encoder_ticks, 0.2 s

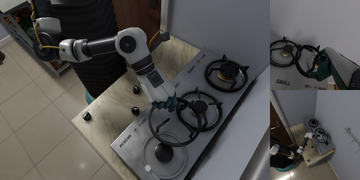R joints 8 44 96 10 -73 52, 474 -548 208, 10 -9 -99, 69 -71 14, 28, tips 16 17 124, 16 75 125, 6 45 63, -10 43 56, -22 41 51. Torso joints 449. Base. Camera 461 -792 683, -16 51 -84, 98 15 -9
2138,2552,3144,2166,1219,2641,28,16,17,124,16,75,125,6,45,63,-10,43,56,-22,41,51,449,0,0,2048

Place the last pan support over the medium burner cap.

2185,2536,3075,2117,1194,2681,13,17,42,119,18,51,119,6,45,63,-10,43,56,-21,41,52,449,0,0,2048
